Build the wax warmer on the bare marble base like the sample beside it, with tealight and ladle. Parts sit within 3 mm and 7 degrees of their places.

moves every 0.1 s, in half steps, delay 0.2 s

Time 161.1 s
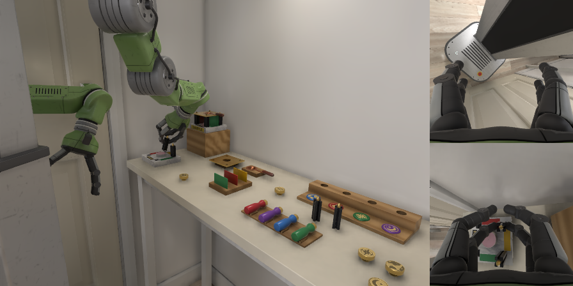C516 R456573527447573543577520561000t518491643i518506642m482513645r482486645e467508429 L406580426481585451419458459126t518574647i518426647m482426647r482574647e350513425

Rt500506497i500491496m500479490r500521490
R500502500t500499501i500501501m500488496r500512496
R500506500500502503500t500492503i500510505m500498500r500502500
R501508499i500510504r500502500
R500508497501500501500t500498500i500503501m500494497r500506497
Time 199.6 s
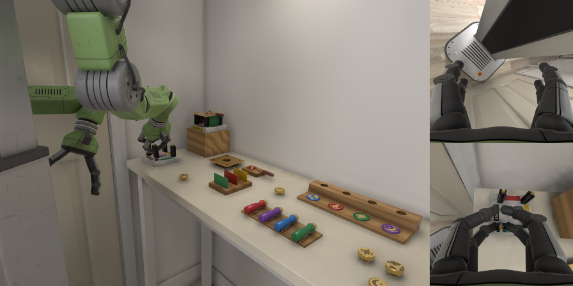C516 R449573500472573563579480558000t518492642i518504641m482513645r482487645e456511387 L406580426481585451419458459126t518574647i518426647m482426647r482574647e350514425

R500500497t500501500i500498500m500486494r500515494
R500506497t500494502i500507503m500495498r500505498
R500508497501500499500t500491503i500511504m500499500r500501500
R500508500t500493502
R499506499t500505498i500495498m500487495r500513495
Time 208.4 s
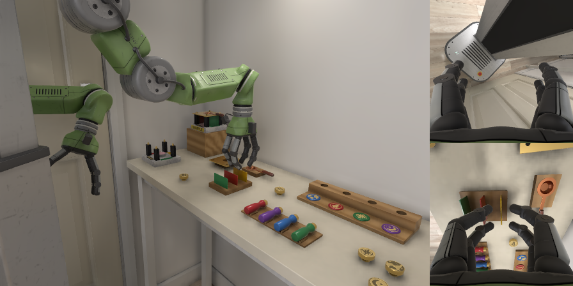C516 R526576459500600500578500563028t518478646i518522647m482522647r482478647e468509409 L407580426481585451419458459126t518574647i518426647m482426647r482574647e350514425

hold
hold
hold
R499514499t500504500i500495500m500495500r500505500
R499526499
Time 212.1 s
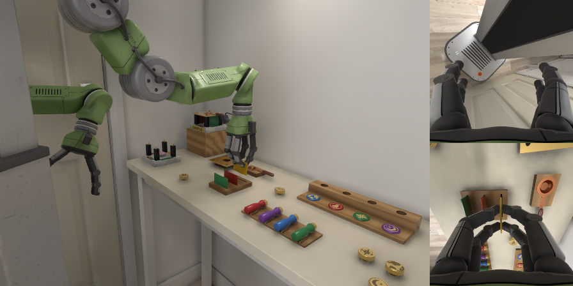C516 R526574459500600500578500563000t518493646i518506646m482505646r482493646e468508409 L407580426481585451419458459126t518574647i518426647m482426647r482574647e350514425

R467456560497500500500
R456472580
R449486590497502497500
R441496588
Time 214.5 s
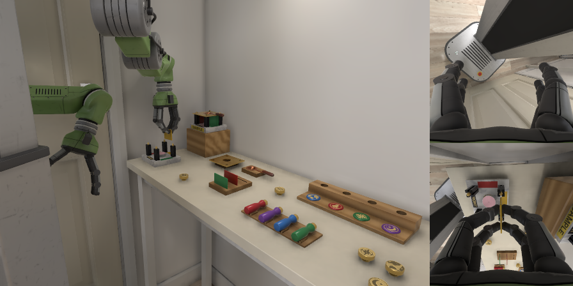C516 R460563519506599492579501561000t518493646i518506646m482505646r482493646e457492448 L406580426481585451419458459126t518574647i518426647m482426647r482574647e350514425

R500510497
R500516497501502501500
R501516499
R501512499
R500504500
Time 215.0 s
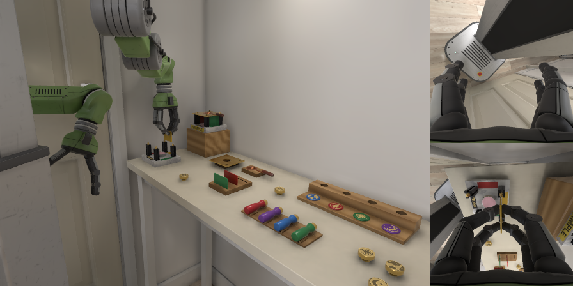C516 R460565519505600492579501561000t518493646i518506646m482505646r482493646e457493447 L406580426481585451419458459126t518574647i518426647m482426647r482574647e350514425

R499502499
R500504497504500501500
R503508494509500506500
R504510493513500510500
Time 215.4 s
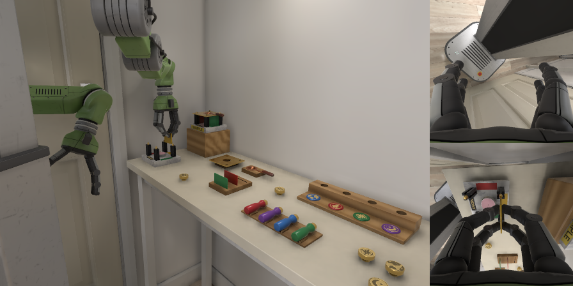C516 R460567519505600492579501561000t518493646i518506646m482505646r482493646e457494447 L406580426481585451419458459126t518574647i518426647m482426647r482574647e350514425

R506508491511500508500
hold
R500500497
hold
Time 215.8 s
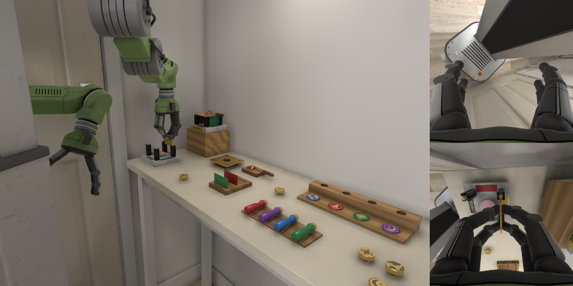C516 R461569518500600499579501561000t518493646i518506646m482505646r482493646e459497442 L406580426481585451419458459126t518574647i518426647m482426647r482574647e350514425

hold
hold
hold
hold
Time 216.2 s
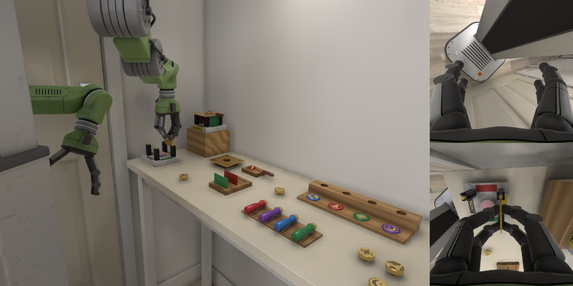C516 R461569518499600500579501561000t518493646i518506646m482505646r482493646e459497442 L406580426481585451419458459126t518574647i518426647m482426647r482574647e350514425

R501498496
hold
hold
hold
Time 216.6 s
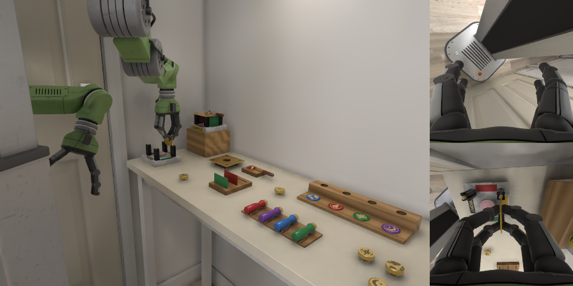C516 R461569518500600500579501561000t518493646i518506646m482505646r482493646e459497442 L406580426481585451419458459126t518574647i518426647m482426647r482574647e350514425

R499514499
R499528499
R500536497
R500532500
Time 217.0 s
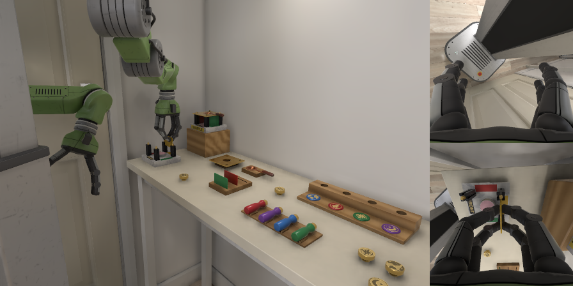C516 R461572518500600499579501561000t518493646i518506646m482505646r482493646e459498442 L406580426481585451419458459126t518574647i518426647m482426647r482574647e350514425

R500524497
R500512497
R500506497
hold
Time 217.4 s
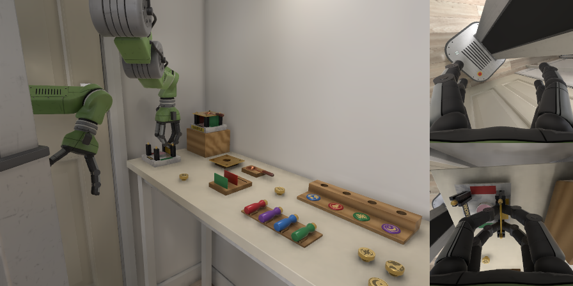C516 R461577518500600499579501561000t518493646i518506646m482505646r482493646e459498443 L406580426481585451419458459126t518574647i518426647m482426647r482574647e350514425

hold
Rt500517491i500474484m500473484r500527484
R499496499t500506498i500490496m500490496r500510496
Rt500499500i500501500m500501500r500499500
Ri500501500
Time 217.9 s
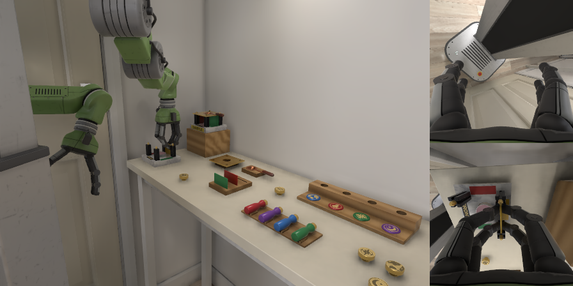C516 R461578518500600500579501561000t518493646i518506646m482506646r482493646e459498443 L406580426481585451419458459126t518574647i518426647m482426647r482574647e350514425

Rt500499499i500501499m500501499r500499499
Rt500498499i500501499m500501499r500499499
Rt500494500i500506500m500507500r500495500
Rt500493500i500508500m500509500r500493500
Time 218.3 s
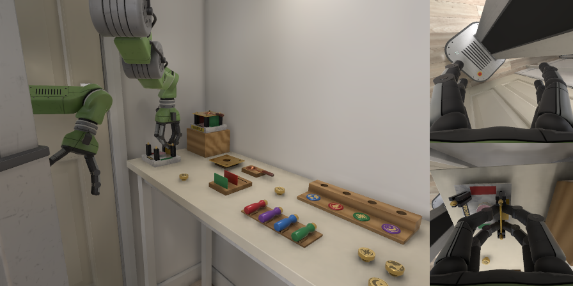C516 R461578518500600500579501561002t518490646i518508646m482508646r482490646e459498443 L406580426481585451419458459126t518574647i518426647m482426647r482574647e350514425

Rt500496500m500507500r500495500
Rt500499500m500503500
R501496499
R501476499t500500501i500500501
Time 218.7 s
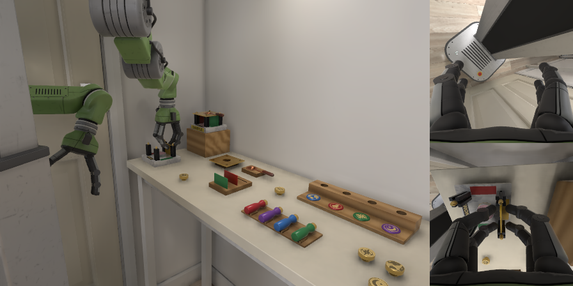C516 R461578518500600500579501561015t518484646i518515646m482516646r482485646e459498443 L406580426481585451419458459126t518574647i518426647m482426647r482574647e350514425

R504450493
R517428477
R535424456
R556446434
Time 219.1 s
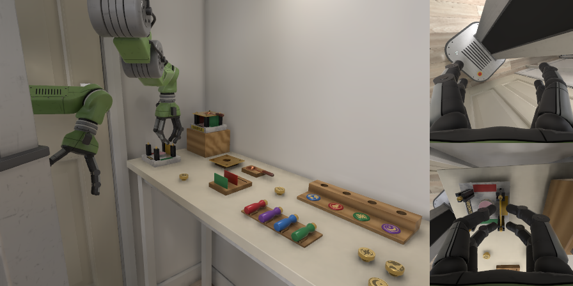C516 R462571517500600500579500561016t518484647i518516647m482516646r482484646e459498442 L406580426481585451419458459126t518574647i518426647m482426647r482574647e350514425

R569474419
R576494412497498500500
R578500412
R577500410
